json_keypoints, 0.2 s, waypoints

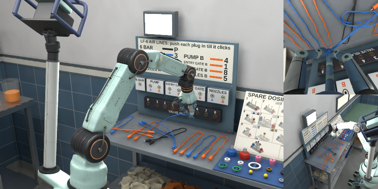R 593 -8 1005, 24 9 -97, 58 78 22, 5, tips 0 -22 143, 0 1 144, -8 0 146. Base. Camera -728 -995 1677, 67 67 -32, 70 -71 -3
{"arm": {"points": [563.5, -18.6, 1121.3, 585.6, -17.7, 1002.7, 600.0, 1.6, 1008.1], "thumb": [0.0, -22.0, 142.9], "index": [0.1, 0.7, 143.7], "middle": [-8.4, -0.3, 146.3]}, "base": [0.0, 0.0, 0.000]}

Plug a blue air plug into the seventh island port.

{"arm": {"points": [569.2, -27.5, 1117.1, 600.7, -43.6, 998.3, 620.0, 13.6, 1011.8], "thumb": [0.0, 7.6, 125.0], "index": [-35.4, -20.4, 99.9], "middle": [33.8, -20.1, 99.3]}, "base": [-0.1, 0.0, 0.000]}
